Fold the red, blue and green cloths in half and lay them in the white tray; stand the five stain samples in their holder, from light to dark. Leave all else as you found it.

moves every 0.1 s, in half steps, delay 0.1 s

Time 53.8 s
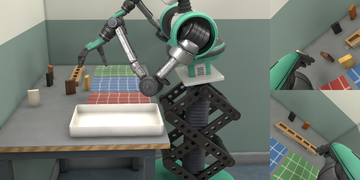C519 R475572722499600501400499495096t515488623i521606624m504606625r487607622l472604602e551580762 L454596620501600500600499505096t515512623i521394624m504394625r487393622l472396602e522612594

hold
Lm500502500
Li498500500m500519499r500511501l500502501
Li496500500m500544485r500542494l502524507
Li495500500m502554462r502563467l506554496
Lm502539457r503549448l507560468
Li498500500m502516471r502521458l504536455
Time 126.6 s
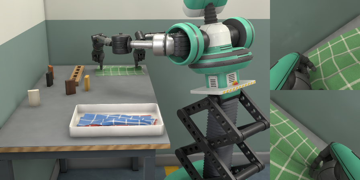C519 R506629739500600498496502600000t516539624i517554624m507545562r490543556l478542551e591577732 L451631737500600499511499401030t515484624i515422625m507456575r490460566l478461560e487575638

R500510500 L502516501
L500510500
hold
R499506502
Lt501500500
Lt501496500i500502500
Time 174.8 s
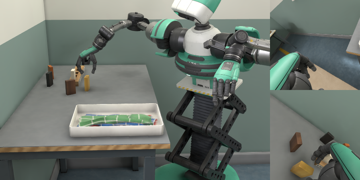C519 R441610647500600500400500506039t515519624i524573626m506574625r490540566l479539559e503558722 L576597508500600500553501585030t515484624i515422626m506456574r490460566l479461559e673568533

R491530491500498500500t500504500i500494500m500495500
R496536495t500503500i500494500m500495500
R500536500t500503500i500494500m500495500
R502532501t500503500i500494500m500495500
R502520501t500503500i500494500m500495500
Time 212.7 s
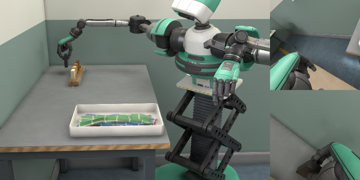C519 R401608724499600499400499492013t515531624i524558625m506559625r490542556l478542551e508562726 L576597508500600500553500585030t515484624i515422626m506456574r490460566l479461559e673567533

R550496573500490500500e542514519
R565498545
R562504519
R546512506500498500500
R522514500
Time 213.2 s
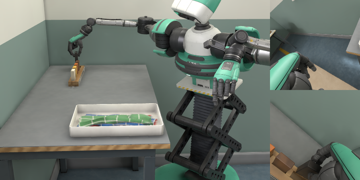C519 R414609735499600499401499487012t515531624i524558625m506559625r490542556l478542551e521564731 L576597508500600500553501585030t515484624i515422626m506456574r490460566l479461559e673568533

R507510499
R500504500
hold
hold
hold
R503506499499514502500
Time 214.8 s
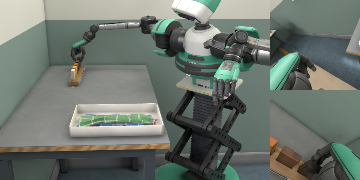C519 R416617735498600498400498500013t515531624i524558625m506559625r490543556l478542551e524564732 L576597508500600500553501585030t515484624i515422626m506456574r490460566l479461559e673568533

R500502500
hold
hold
R500498500t501509497i499495498m500495498
R500496500t499500500i500499500m500499500
Rt500499500i500501500m500501500
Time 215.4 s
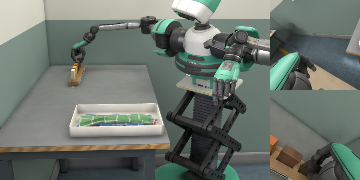C519 R415618735498600498400498500014t515529624i525558625m506559625r490543556l478542551e524564732 L576597508500600500553501585030t515484624i515422626m506456574r490460566l479461559e673568533

Rt500499500i500502500m500502500
Rt501499500i500503500m500503500
Rt500498500i500503500m500503500
R502494501t500493500i500510500m500510500r500499502l501498502
R502486501t500489500i499514500m500513500r500498506l500499503
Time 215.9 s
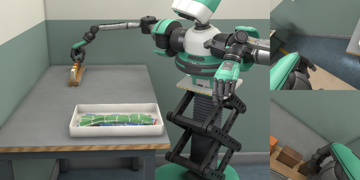C519 R416617735498600498400498500024t515525624i525564626m506565625r490542557l478541552e524564732 L576597508500600500553501585030t515484624i515422626m506456574r490460566l479461559e673568533

R500474500t500492500l501498506
R502460496t500497500
R514440491r500500502l500500503
R528428481r500500502l500500502
R550432465501498498500r500500502l500500502
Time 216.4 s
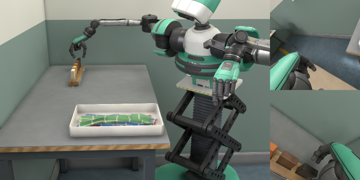C519 R418606733498600498400498500042t515518624i524575626m506575626r490541563l478540558e527560732 L576597508500600500553501585030t515484624i515422626m506456574r490460566l479461559e673568533

R567444454501496498500r500500502
R574456448501496498500r500500502
R571464449501496498500e562490503
R557474460e546506503
R539482473499498497500e528522503
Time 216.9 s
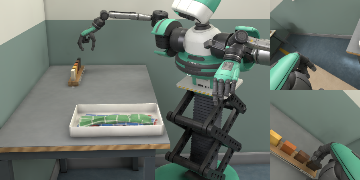C519 R435595721499600500400499497042t515518624i524575626m506575626r490541566l478539559e542556733 L576597508500600499553501585030t515484624i515422626m506456574r490460566l479461559e673567533

R519490485499498497500e510520503
hold
hold
R502502501
hold
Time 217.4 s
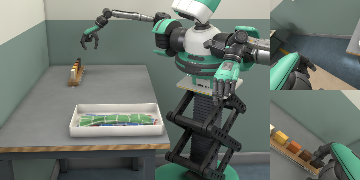C519 R438594719500600500400500496042t515518624i524575626m506575626r490541566l478539559e544559733 L576597508500600500553501585030t515484624i515422626m506456574r490460566l479461559e673567533

hold
hold
hold
hold
hold
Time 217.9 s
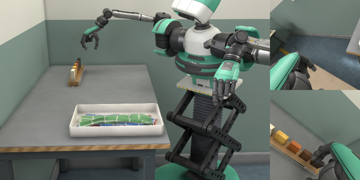C519 R438594719500600500400500496042t515518624i524575626m506575626r490541566l478539559e544559733 L576597508500600500553501585030t515484624i515422626m506456574r490460566l479461559e673567533

hold
hold
hold
hold
hold
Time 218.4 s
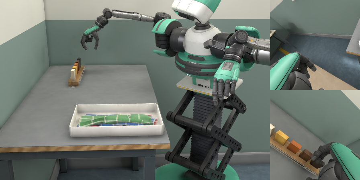C519 R438594719500600500400500496042t515518624i524575626m506575626r490541566l478539559e544559733 L576597508500600500553501585030t515484624i515422626m506456574r490460566l479461559e673567533

done
